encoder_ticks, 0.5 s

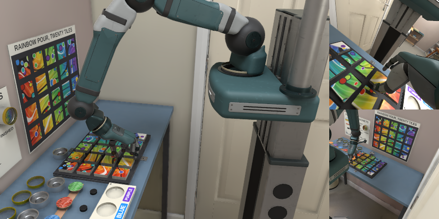R joints -18 63 94 62 -159, 416 90 49, 0 -22 -97, -100 -3 0, 30, tips 15 16 124, 15 77 125, 6 44 65. Torso joints 778. Base. Camera 227 899 593, 7 -91 -41, -100 -9 2
1841,2768,3114,2755,236,30,15,16,124,15,77,125,6,44,65,778,0,0,2048

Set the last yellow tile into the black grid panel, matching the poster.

1931,2845,2921,2929,212,30,15,16,124,15,77,125,6,43,74,778,0,0,2048
